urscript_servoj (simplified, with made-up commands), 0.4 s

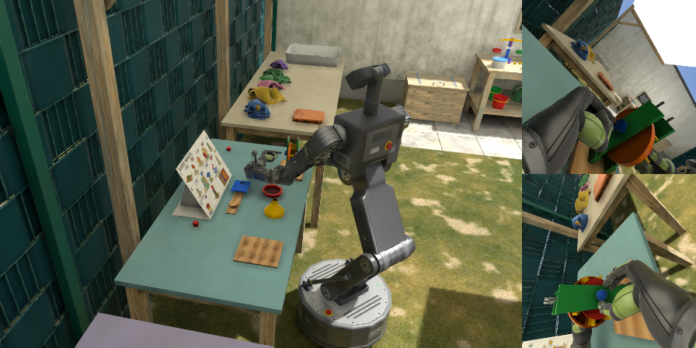R joints 31 30 -84 111 140 66 23, 451 -2 114, 68 73 0, 63 -59 -50, 30, tips 15 24 124, 24 68 125, 6 70 125, -10 40 66, -21 39 60. L joints 33 16 -18 41 -56 73 157, 538 98 111, -29 -96 4, -96 29 -6, 0, tips 21 -44 80, 17 -48 125, 6 -44 75, -10 -40 67, -22 -38 60. Torso joints 464. Base. Camera -1195 1392 1282, 71 -48 -52, -55 -84 2
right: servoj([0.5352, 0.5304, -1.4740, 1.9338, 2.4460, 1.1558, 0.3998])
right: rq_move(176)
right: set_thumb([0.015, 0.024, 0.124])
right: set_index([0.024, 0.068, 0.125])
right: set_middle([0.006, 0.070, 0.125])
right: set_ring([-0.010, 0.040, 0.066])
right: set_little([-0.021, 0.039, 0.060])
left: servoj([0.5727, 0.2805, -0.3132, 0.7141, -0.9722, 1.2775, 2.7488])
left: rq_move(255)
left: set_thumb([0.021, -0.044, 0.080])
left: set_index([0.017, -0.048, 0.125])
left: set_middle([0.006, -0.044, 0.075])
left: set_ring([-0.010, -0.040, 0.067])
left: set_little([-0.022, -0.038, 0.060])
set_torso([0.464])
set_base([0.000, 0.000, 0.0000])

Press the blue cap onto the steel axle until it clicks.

right: servoj([0.5406, 0.5150, -1.4702, 1.9188, 2.4540, 1.1537, 0.3948])
right: rq_move(169)
right: set_thumb([0.015, 0.023, 0.125])
right: set_index([0.024, 0.070, 0.126])
right: set_little([-0.021, 0.039, 0.059])
left: servoj([0.5732, 0.2804, -0.3132, 0.7130, -0.9722, 1.2779, 2.7484])
left: set_middle([0.006, -0.043, 0.075])
left: set_little([-0.023, -0.038, 0.061])
set_base([0.000, 0.000, 0.0001])
